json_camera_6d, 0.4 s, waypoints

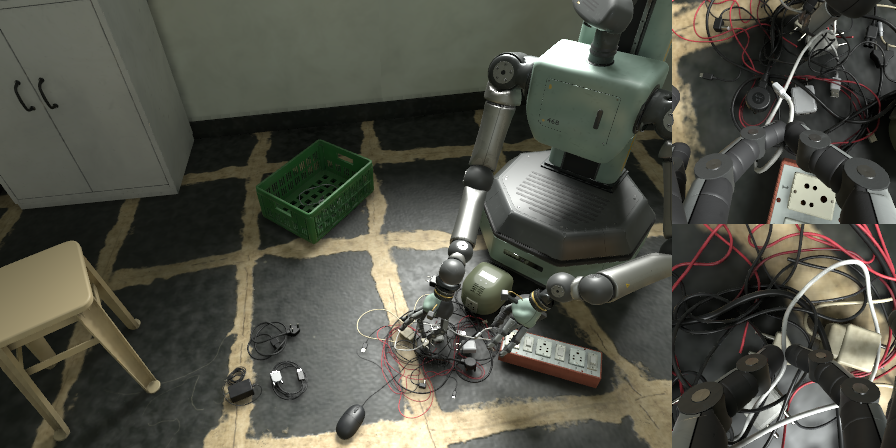R 289 348 1561, -24 88 40, -88 -37 30, 0, tips 0 -9 146, 23 78 145, 0 8 149, -23 89 140. L 462 295 1423, -52 57 64, 22 -63 74, 0, tips 0 8 146, 23 -78 145, 0 -4 148, -23 -78 145. Camera 1405, -9 -72 -69
{"right": {"position": [0.289, 0.348, 1.561], "rotation": [-0.416, 0.284, -0.864, -0.879, -0.371, 0.300], "gripper": 0.000, "thumb": [0.000, -0.009, 0.146], "index": [0.023, 0.078, 0.145], "middle": [0.000, 0.008, 0.149], "ring": [-0.023, 0.089, 0.140]}, "left": {"position": [0.462, 0.295, 1.423], "rotation": [-0.827, -0.524, -0.202, 0.221, -0.635, 0.740], "gripper": 0.000, "thumb": [0.000, 0.008, 0.146], "index": [0.023, -0.078, 0.145], "middle": [0.000, -0.004, 0.148], "ring": [-0.023, -0.078, 0.145]}}

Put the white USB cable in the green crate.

{"right": {"position": [0.289, 0.348, 1.561], "rotation": [-0.424, 0.280, -0.861, -0.875, -0.374, 0.308], "gripper": 0.000, "thumb": [0.000, 0.003, 0.141], "index": [0.023, 0.078, 0.145], "middle": [0.000, -0.010, 0.140], "ring": [-0.023, 0.089, 0.140]}, "left": {"position": [0.464, 0.294, 1.422], "rotation": [-0.833, -0.509, -0.217, 0.198, -0.641, 0.742], "gripper": 0.000, "thumb": [0.000, -0.003, 0.141], "index": [0.023, -0.079, 0.145], "middle": [0.000, 0.013, 0.140], "ring": [-0.023, -0.079, 0.145]}}
